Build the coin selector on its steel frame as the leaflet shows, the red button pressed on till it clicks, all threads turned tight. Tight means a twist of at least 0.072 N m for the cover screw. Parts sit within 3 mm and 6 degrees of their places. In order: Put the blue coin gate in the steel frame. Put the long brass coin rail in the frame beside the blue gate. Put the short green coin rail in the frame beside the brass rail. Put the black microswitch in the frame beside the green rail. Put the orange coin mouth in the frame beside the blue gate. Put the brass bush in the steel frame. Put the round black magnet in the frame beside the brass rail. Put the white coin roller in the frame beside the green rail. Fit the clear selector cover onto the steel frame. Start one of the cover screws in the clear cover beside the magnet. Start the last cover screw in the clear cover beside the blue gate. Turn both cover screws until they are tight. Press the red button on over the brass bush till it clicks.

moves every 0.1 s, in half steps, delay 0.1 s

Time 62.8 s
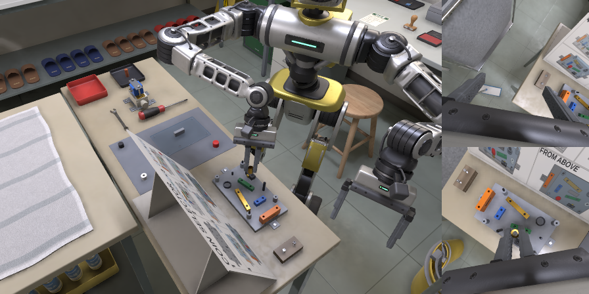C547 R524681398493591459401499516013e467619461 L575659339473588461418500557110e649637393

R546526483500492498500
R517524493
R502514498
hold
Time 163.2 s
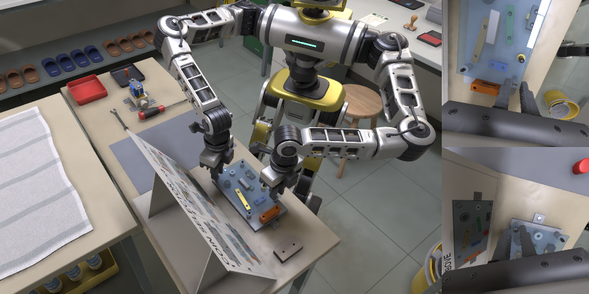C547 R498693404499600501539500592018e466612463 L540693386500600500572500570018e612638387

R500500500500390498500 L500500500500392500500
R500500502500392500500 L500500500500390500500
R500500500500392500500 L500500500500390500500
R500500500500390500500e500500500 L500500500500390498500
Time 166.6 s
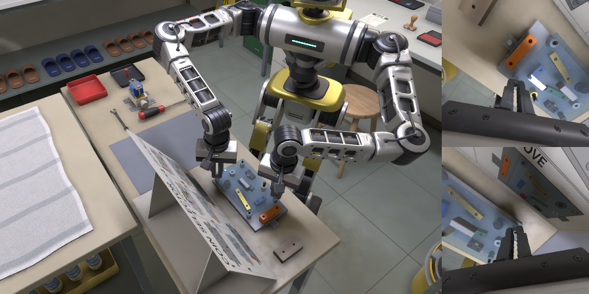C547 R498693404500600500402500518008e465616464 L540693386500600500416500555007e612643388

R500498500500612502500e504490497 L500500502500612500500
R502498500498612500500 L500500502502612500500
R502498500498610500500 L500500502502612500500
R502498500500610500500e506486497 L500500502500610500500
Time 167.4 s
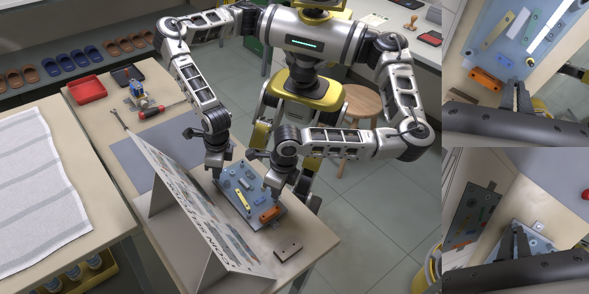C547 R498693404500600501526500597008e466613463 L540693386500600500562500579007e612638387

R502498498498572502500 L500500500500572500500
R502498498498538500510 L500500500500538500511
hold
R502498498500492500500 L500500500502492500500
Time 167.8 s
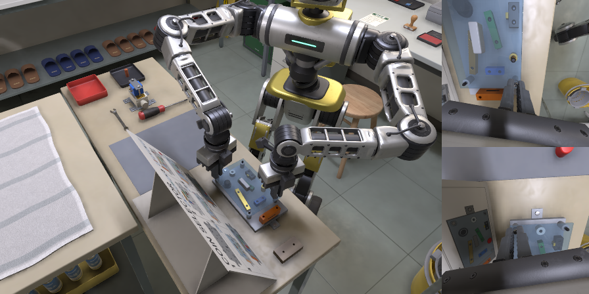C547 R498693404500600500573500568018e466612463 L540693386500600500594500534018e612637387

R500500500500452500500 L500500500500452500500
R498502500500414498500 L500500500500414500500
R498502500500396498500 L500500500500396500500
R500500500500392500500 L500500500500392500500
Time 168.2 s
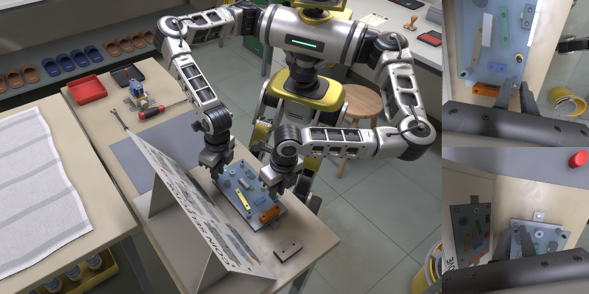C547 R498693404500600500547500588018e466613463 L540693386500600500578500563018e612637387

R500500502500390500500 L500500500500390500500
R500502500500390500500e500500500 L500502500500390500500
R500502500502392500500 L500502500500392500500
R502500500500392500500 L500500500500392500500
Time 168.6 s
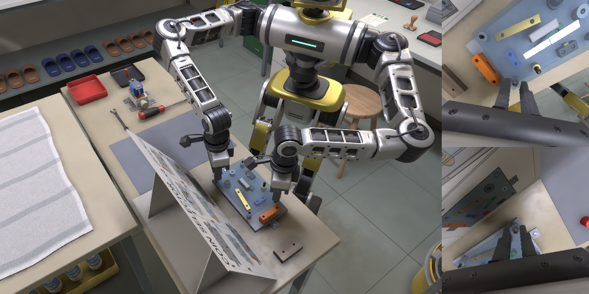C547 R498693404500600500459500591018e465614464 L540693386500600500498500600018e612640388

R500500500500392500500 L500500500500392500500
R500500500500392500500 L500500500500392500500
R500500500500390498500 L502500500500392498500
R500500500502390498500 L500500500500390500500
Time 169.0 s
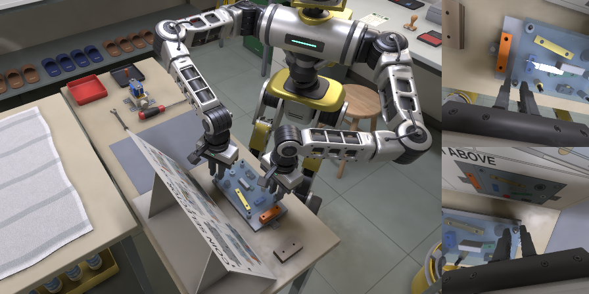C547 R498693404499600500410499543018e465616464 L540693386500600500434500575018e612642388

R500500500502392500500 L500500500500390500500
R500500500500392500500 L500500500500392500500
R500500500500392500500e498500502 L500500500500392500500
R498500500500392498500 L500500500500392500500
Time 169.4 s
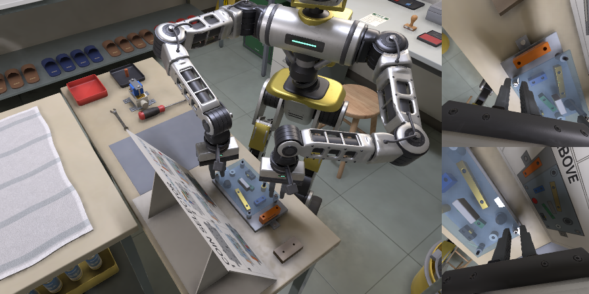C547 R498693404500600501407500464018e464618464 L540693386500600500400500504018e612645389

R500500500500390498500 L500500500500392500500
R500500500500396500500 L498500500500396500500
R502500500500424500500 L500500502502424500500
R502500500500456500482 L500500500500456500482
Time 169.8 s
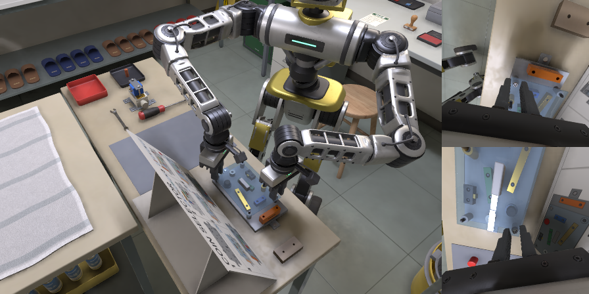C547 R498693404500600500460500408018e464619465 L540693386500600500427500432018e611648390

R500500500500480500500 L500502498500478500500
R498500498500492500500
L500500500500498500500
hold
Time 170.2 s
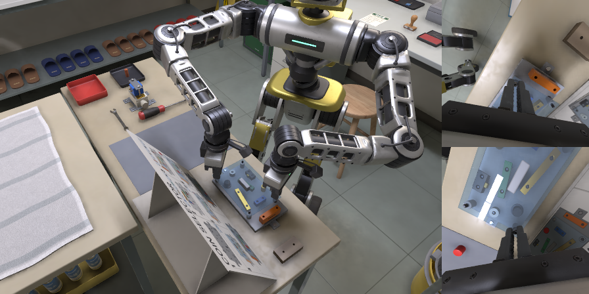C547 R498693404500600500481500402008e464619465 L540693386500600500443500418007e611649390

R500500498500500500500
hold
R498500498500508500500 L500500500500508500500
R498500498500546500500e502494498 L500500500500546500500
R498500498500588502500 L500500500500586500500e501488496
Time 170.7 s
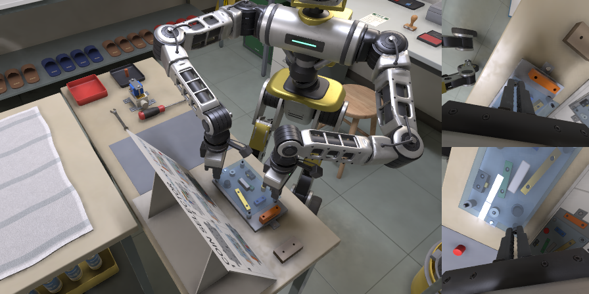C547 R498693404500600501479501402008e464619464 L540693386500600500442500419007e611649390

R498500498498610502500 L500500500500606500500
R500500500498614502500e502488500 L500500500500610500500
R500500500498612500500 L500500500500612500500
R500500500500610502500 L500500500500612500500
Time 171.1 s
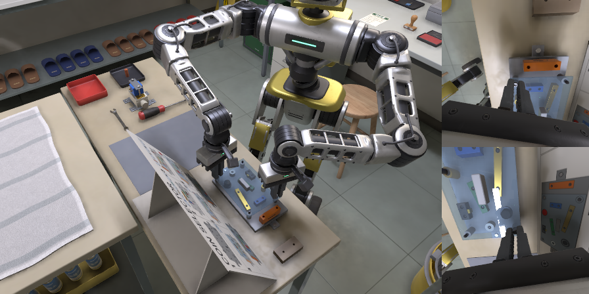C547 R498693404500600500419500441008e464618464 L540693386500600500403500477007e612646389

R500500500500610502500 L500500500500610500500
R500500500500610500500 L500500500500610500500
R500500500498612500500 L500500500500612500500
R500500500500612500500 L500500500500612500500
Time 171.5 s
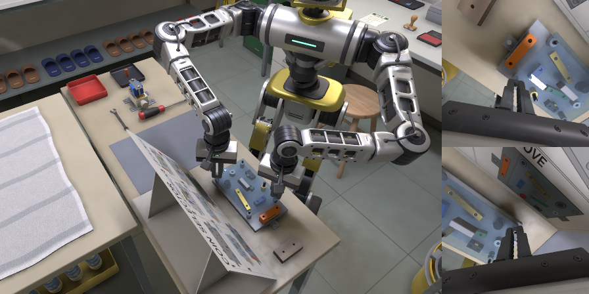C547 R498693404500600500404500528008e465616464 L540693386500600500423500564007e612642388

R500500500500610500500e504488497 L500500500500610500500
R502500500500610500500 L500500500500610500500
R502498500500612502500 L500500502500612502500
R502498500500612502500 L500500502500612502500
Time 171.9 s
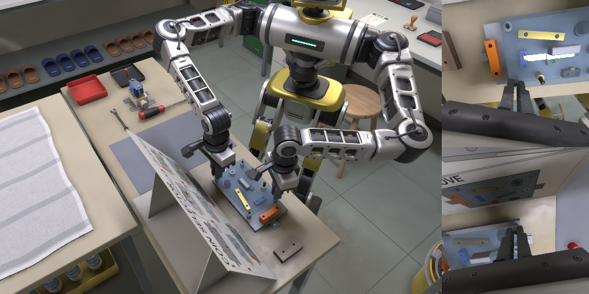C547 R498693404500600500447500585008e465615464 L540693386500600500484500599007e612640388

R502498500500610500500 L500500502500610500500
R502498500498610500500 L500500502500610500500
R502498498498612500500 L500500502500612500500
R502498498498604500500e506486497 L500500502500606500500
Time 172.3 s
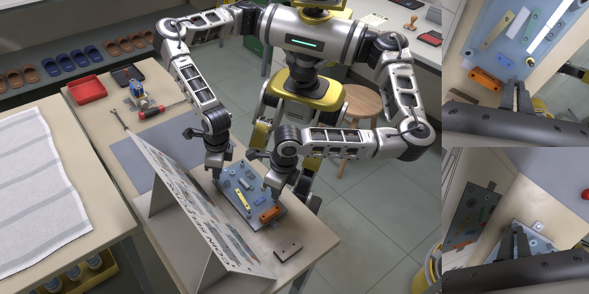C547 R498693404500600501536500593008e466613463 L540693386500600500570500572007e612637387

R502498498500572500500 L500500502500574500500
R502498498500538500510 L500500502502538500511
hold
R502498498498492500500 L500500502500492500500
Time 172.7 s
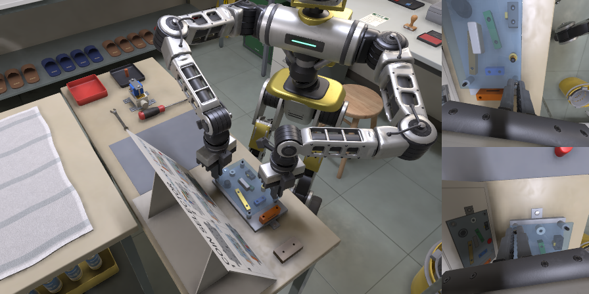C547 R498693404500600501573499569009e466612463 L540693386500600500594500534009e612637387

R500502500500452500500 L500500498500452500500
R498502500500414500500 L500500498500412500500
R498500500500396500500 L500500500500394500500
R500500500500392498500 L500500500500392498500
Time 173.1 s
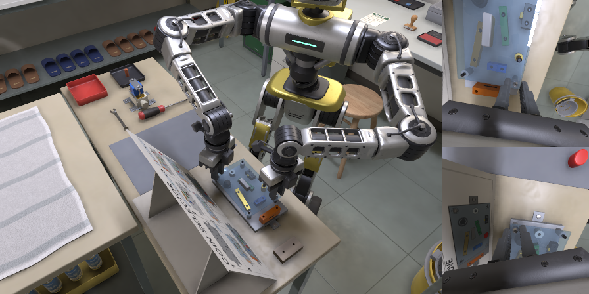C547 R498693404499600500538500592018e466613463 L540693386500600500571500570018e612638387

R500502500502390500500 L500500500500392500500
R500502500500390500500 L500502500500390500500
R502500500500390500500 L502500500500390500500
R500500500500392500500e498500502 L500500500500392500500
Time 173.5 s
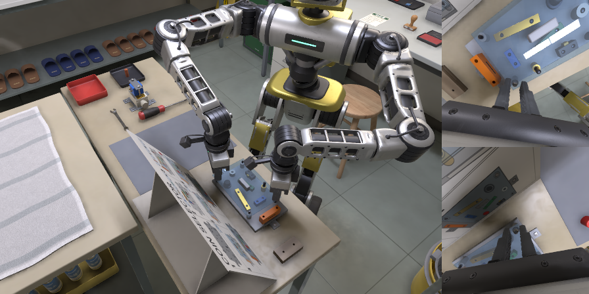C547 R498693404500600500469500595018e465615464 L540693386500600500509500600018e612640387

R500500500502392500500 L500500500500392500500
R500500500502390498500 L500500500500390500500
R500500500500390498500 L500500500500390500500
R498500500500392500500 L498500500500392500500
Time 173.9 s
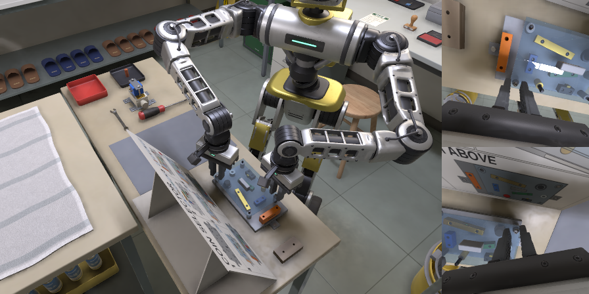C547 R498693404500600501410499543018e465616464 L540693386500600500434500575018e612642388

R500500500500392500500 L500500500500392500500
R500500500500390498500 L500500500500392498500
R500500500500390498500e498498502 L500500500500390498500
R500500500500392500500 L500500500500390500500
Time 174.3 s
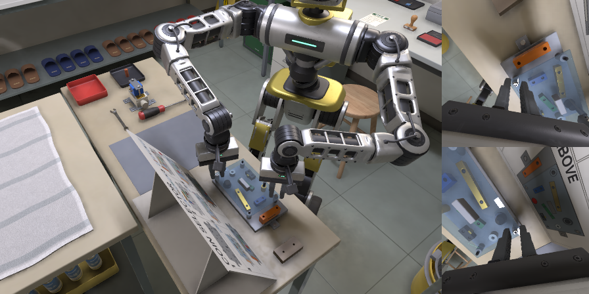C547 R498693404500600500411500455018e464618464 L540693386500600500400500494018e611646389

R500500500500392500500 L500500500500392500500
R500500500502396500500 L500500500500398500500
R500500500502424500500 L500502500500424500500
R502500500500456500482 L500500500500456500482
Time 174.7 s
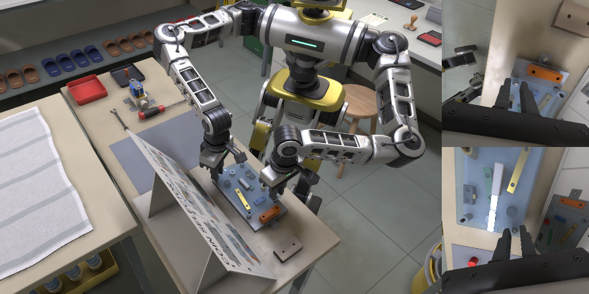C547 R498693404500600500460500408018e464618464 L540693386500600500427500432018e611648390

R500500500500478500500 L500500500500478500500
hold
R498500498500498500500 L500500502500498500500
hold
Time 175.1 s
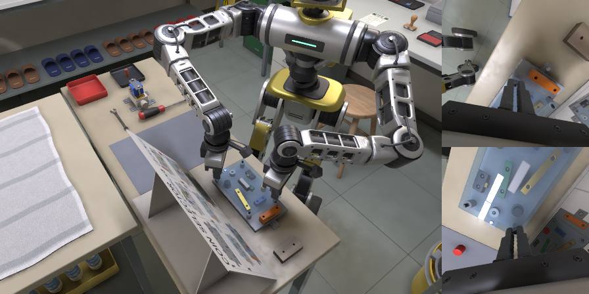C547 R498693404500600501481501402008e464619464 L540693386500600500443500418008e611649390

hold
R498500498498546500500 L500500502502546500500
R498500498498592500500 L500500502502592500500
R498500498498612502500 L500500502500610500500
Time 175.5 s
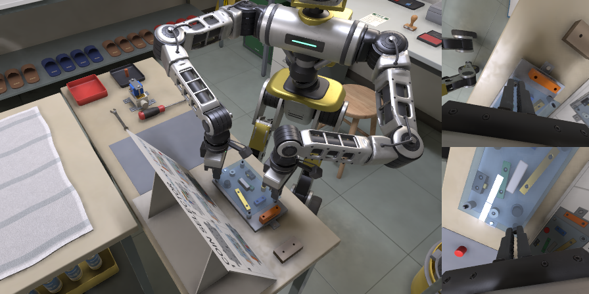C547 R498693404500600501460501408008e464619464 L540693386500600500427500432008e611648390

R498500500498612502500e504486497 L500500502500612500500
R498500500498612502500 L500500502500614500500
R500500500500612502500 L500500502500612500500
R500500500500610502500 L500500502500612500500
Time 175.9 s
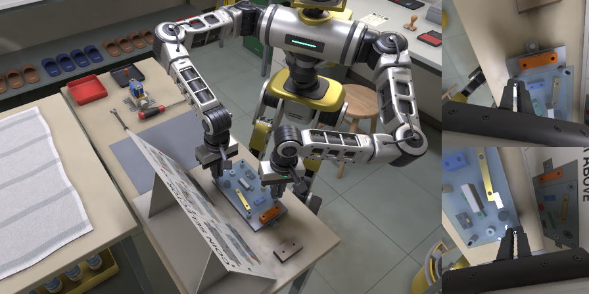C547 R498693404500600500409500458008e464617464 L540693386500600500400500497008e612645389

R500500500500610500500 L500500502500612500500
R500500500500610500500 L500500502502612500500
R500500500500612500500 L500500502502612500500
R500500500498612502500 L500500502500612500500
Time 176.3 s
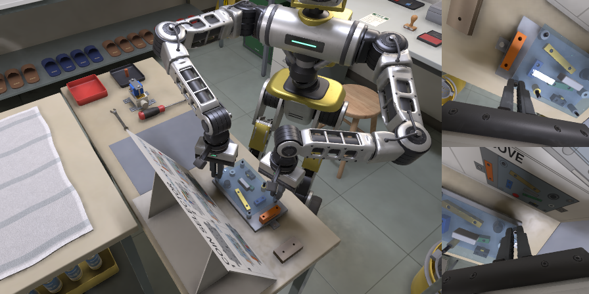C547 R498693404500600501407500538008e465616464 L540693386500600500430500571008e612642388

R502500500498610502500e504488497 L500500502500610500500
R502500500500610500500 L500500502500610500500
R502500500500612500500 L500500502500612500500
R502500500500612500500 L500500502500612500500
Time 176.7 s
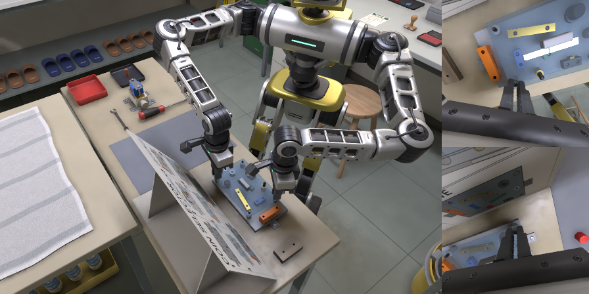C547 R498693404500600500465500594008e465615464 L540693386500600500505500600008e612639387

R502498500500610500500 L500500502502612500500
R502498498498610500500e506484497 L500500502502610500500
R502498498498604500500 L500500502500604500500
R502498498500574500500 L500500502500574500500
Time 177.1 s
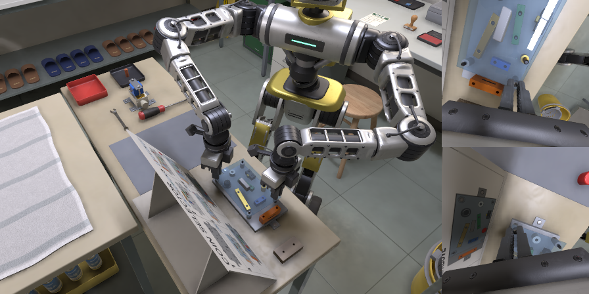C547 R498693404500600501553500585008e466612463 L540693386500600500582500557008e612637387

R502498498500538500510 L500498502500538500510
hold
R502498498498492500500 L500500500500492500500
R500502500500452500500 L500500498502452500500
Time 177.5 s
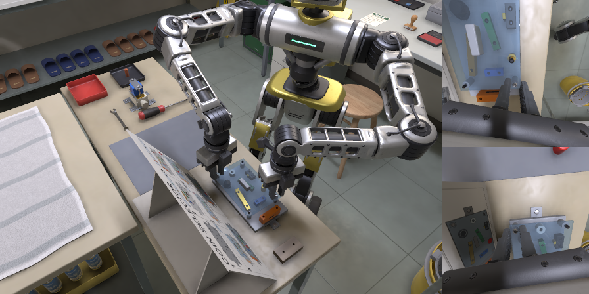C547 R498693404500600501573500569018e466612463 L540693386500600500594500534018e612636387

R498502500500412500500 L500500498502412500500
R498500500500394500500 L500500500500394500500
R500500500500390498500 L500502500500390500500
R500502500502390500500 L500500500500390500500
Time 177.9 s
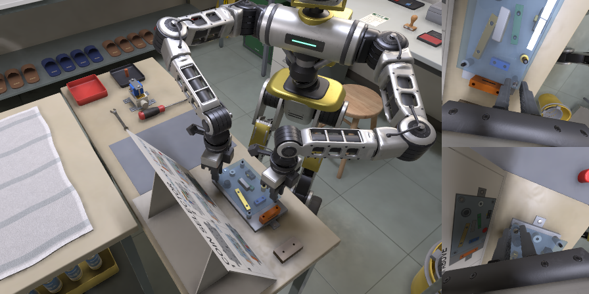C547 R498693404499600500528500596018e466613463 L540693386500600500564500577018e612638387

R500502500502390500500 L500500500500390498500
R502500500500390500500 L500500500500390498500
R500500500500390498500e498500502 L500500500500388500500
R500500500500390498500 L500500500500390500500
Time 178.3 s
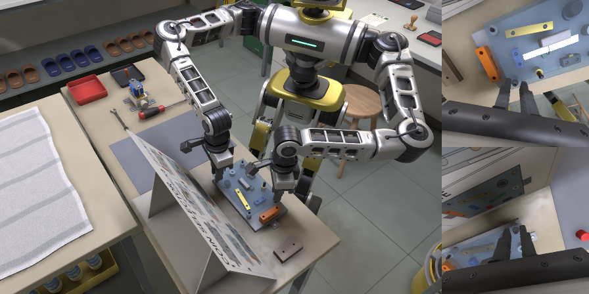C547 R498693404500600500440499580018e465615464 L540693386500600500477500597018e612641388

R500500500500390500500 L500500500500390500500
R500500500500388500500 L500500500500390500500
R500500500500388500500 L500500500500390500500
R500500500500390498500 L500500500500390498500
